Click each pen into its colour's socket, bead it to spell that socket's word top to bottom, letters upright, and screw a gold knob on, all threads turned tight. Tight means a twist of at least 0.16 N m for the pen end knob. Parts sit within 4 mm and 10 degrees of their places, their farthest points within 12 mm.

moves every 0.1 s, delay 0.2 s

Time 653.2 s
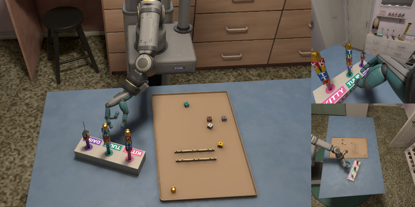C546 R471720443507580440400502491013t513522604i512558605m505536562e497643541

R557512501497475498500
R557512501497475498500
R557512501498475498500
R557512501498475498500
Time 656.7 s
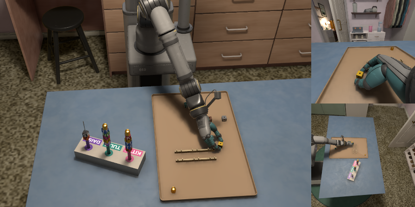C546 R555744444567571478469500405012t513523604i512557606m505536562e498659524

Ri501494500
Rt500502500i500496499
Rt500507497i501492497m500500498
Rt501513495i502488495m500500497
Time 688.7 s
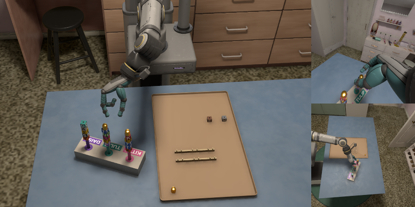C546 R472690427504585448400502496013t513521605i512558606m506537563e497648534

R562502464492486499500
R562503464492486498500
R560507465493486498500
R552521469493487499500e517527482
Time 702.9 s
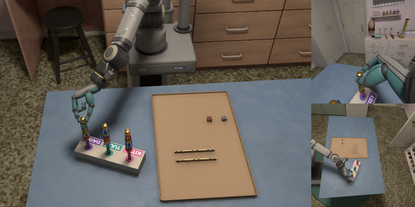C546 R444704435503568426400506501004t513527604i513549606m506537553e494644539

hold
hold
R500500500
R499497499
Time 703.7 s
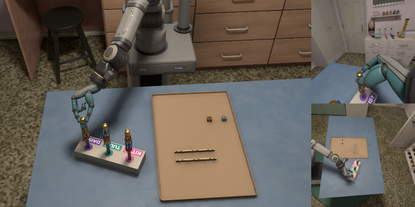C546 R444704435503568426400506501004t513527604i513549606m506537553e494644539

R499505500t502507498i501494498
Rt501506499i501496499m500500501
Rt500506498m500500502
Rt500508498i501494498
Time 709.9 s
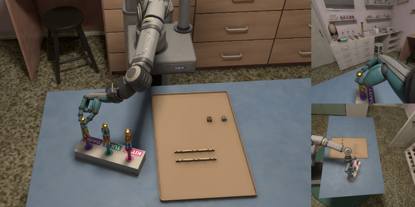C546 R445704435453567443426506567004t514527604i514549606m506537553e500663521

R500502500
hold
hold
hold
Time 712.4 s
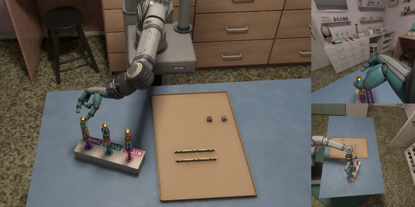C546 R446697436450567445430506571019t513517605i513561605m506536562e500662522

R509480528
R506489518
hold
hold
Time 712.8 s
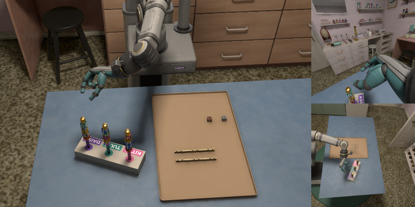C546 R449686447450567445430506571019t513518605i513561605m506536562e502651532

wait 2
R499501500
R496501501500501501500
R490500501498501504500
R480498502495502509500e496498501
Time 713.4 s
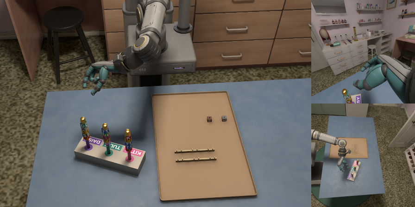C546 R450685449450567445430506571019t513518605i513561605m506536562e503649534

R471496501492502515500e492497503
R464494500488501520500e487495504
R463493497485497523500e484494505
R467492493483491525500e483493507
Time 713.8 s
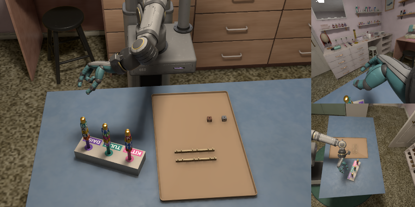C546 R445684449444561444431504572019t513518605i513561605m506536562e502648534

R475494488481485524500e482493509
R486497483481479521500e482492510
R499502479482474516500e483492511
R511507478484470511500e484492512
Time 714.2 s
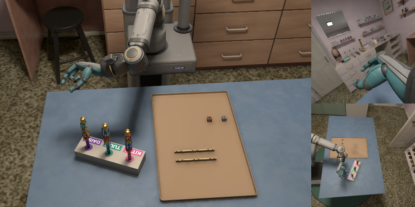C546 R434680447435534432427498568019t513518605i513561605m506536562e497647536

R520512479487469506500e486492512
R525515482490470502500e488493512
R526516486493474499500e491494510
R523515490496479498500e494495509
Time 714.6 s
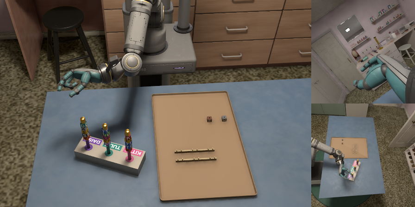C546 R436680440455511411411496545019t513518605i513561605m506536562e491645538

R516511494498486498500e496496507
R509507497499492499500
hold
hold
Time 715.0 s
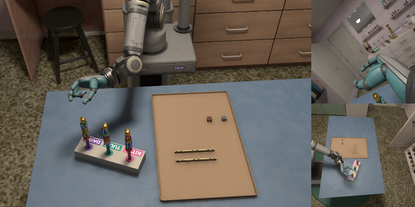C546 R444684436478506403402499522019t513518605i513561605m506536562e489643541

hold
hold
R499508500
R499515500
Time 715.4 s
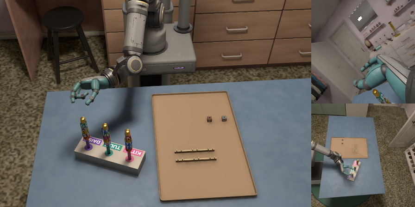C546 R445685436481505402402500519019t513518605i513561605m506536562e489643541

R499525500
R500531500
R500531500
R500527499
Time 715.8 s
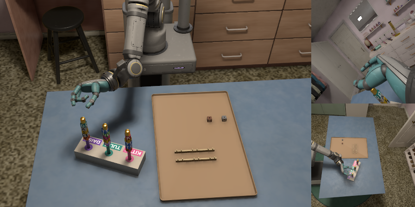C546 R445689436481505402402500519019t513518605i513561605m506536562e488644539

R499522500
R499520500
R500518500
R500518500
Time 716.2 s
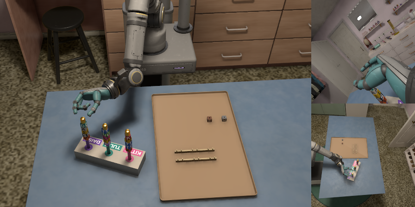C546 R445697436481505402402500519019t513518605i513561605m506536562e488648535

R500517500
R500516500
R499512500
hold
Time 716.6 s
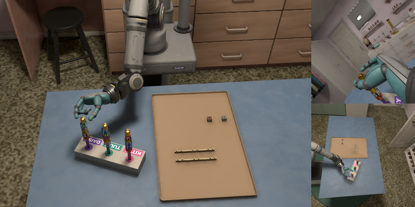C546 R445703436481505402402500519019t513518605i513561605m506536562e487650532

hold
hold
hold
R499501499500494500500t500505500i500496500
R498501500500487500500
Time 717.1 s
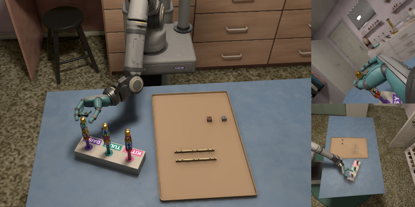C546 R445705436481505402402500519019t513518605i513561605m506536562e487651531

R497500500500482500500t500502500i500499500
R496500501500480500500t500505499i500495499m500500499
R496501500500478500500t500501500i500498500m500500501
R496502500500476500500t500503499i500497499m499500500
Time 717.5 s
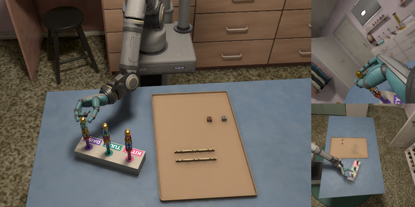C546 R445704435494505400400500506013t513521605i513558605m506536562e486650532

R496502500501475499500t500499500i500501500m500500501
R496502500501474500500
R496502500501474500500
R496502499500474500500
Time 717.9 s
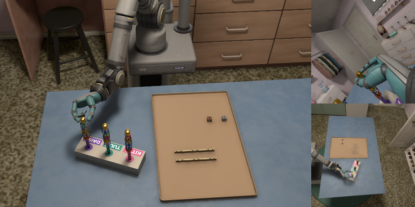C546 R444704435519505402402500481010t513524604i513555605m505536562e481649535

R496502499500474500500
R496502499501474500500
R496502498501474500500
R497503498501474500500
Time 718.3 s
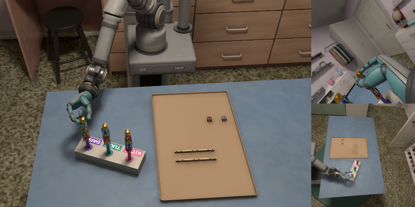C546 R444704435546504411411500454011t513523604i513556605m506536562e473650536

R497503498500474500500
R497502498500474500500
R497502498500474500500
R497502497501474500500
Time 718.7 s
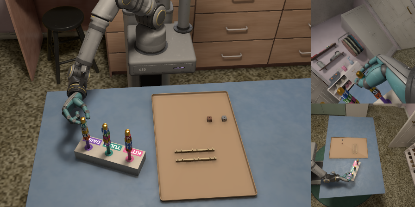C546 R444704435569505427427500431011t513523604i513556605m506536562e466655535

R498503497501474500500
R498503497501475501500
R499502499500482501500
hold
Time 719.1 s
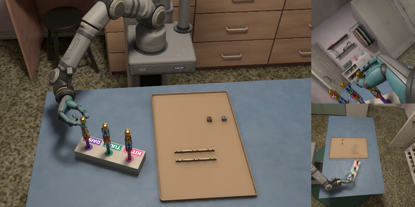C546 R443704435586505450450500414011t513523604i513556605m506536562e460663532

R501501500500496500500
hold
hold
hold
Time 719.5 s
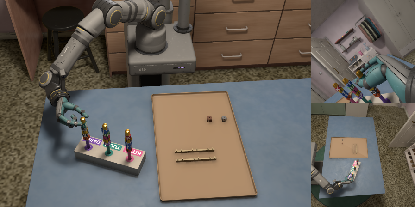C546 R443704435592506461461500408011t513523604i513556605m506536562e457670529

Rt500504500i500497500
R500501499500502500500
R500501500500508500500
R501501501499516500500t499500500i500501500
R503500503499530500500t500504499i500496499m500500499
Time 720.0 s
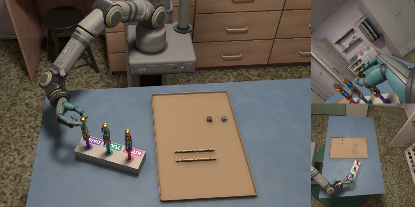C546 R443705435591505460460500408007t513526604i513555605m506536562e457670529

R505500505499542500500t500508498i501492498m500500497
R508501506500551500500t501509497i501491497
R509502506501554500500t501509497i501493498m500500497e547458515
R510503505502554499500m500500497e550469506
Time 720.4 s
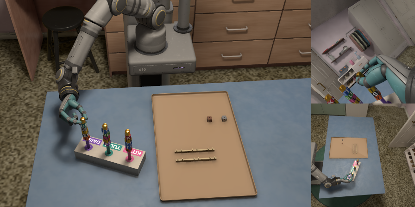C546 R443704434574504432432498426004t512528604i513551604m506536561e462660533

R509503504502554499500t502508498i501493498
R508502503501554499500m500500497
R508502501501556500500
R509502500501557500500
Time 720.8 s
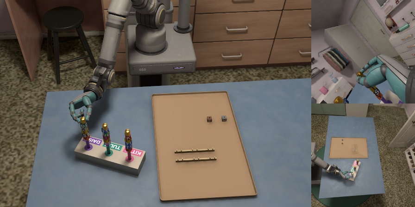C546 R444704435524504403403499476003t512529603i513552604m506536557e476649536

R509503499501557499500t503507498m500500498
R509503499501552499500
R507504499500541498500
R504503500500526499500i502492498m500501499
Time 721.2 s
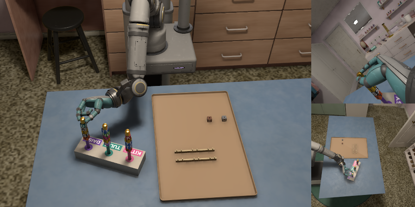C546 R445704435466504406406499534003t512529603i513552604m506536555e488653529

R502502500500509499500
R499501501500492500500t501505499i501495499
R496500502500474500500t499501500i499499500m500499500
R493500503499460501500t499499500i499501500m500499501
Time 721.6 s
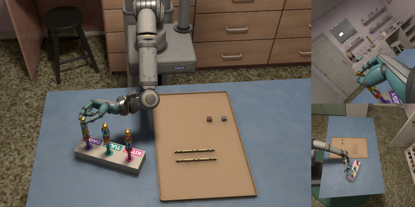C546 R445704435443505418418500557003t513529604i514552605m506537553e492661522

R492501503500450500500t499498500i499501500
R492503503501445500500i500501499
R492505503502445499500
R492506502503445499500t501500500
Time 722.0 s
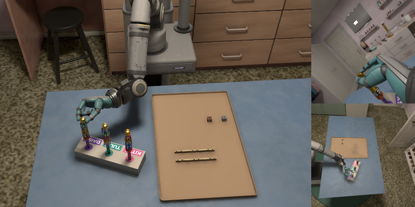C546 R445703435480503402402499520006t512527604i513554605m506536554e489653529

R492505501502445499500i500499500
R492505499502445500500i500499500
R492504498502444500500t500499500m500500501
R492504497502443500500i500503501m500500503
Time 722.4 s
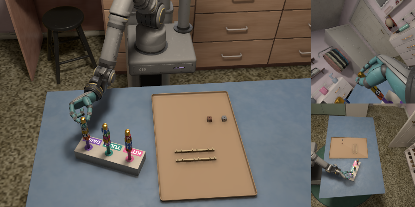C546 R444703434538503407407499462006t512526604i513554604m506536554e477650535

R493505498502448500500t500502501i500499501m499500508
R494506499502458501500i500498501
R497505500502476501500i500496500
R499503502501496501500t500502499i500498499
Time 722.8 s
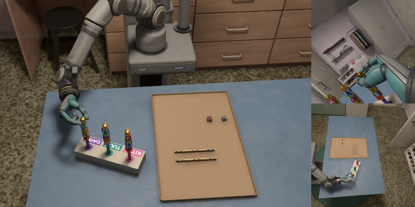C546 R444704434583504444444499417006t512526605i513554605m505536560e462660533

R502501503500517500500t501506498i501495498m500501498
R504499504499536500500t501510497i501491497m500500497
R506500505499548500500t501509497
R508501506500554500500t501510497i501491497m500500497
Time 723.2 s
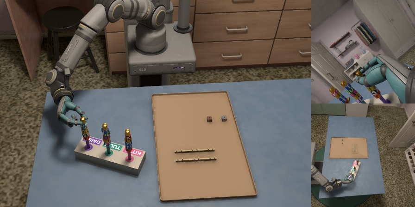C546 R443704434585505447447499415003t513528604i513552605m505537561e459665531

R509502506501554500500t503510497
R509502505502554499500m500500497
R509502503501554499500
R509501502501555499500t503510497m500500497
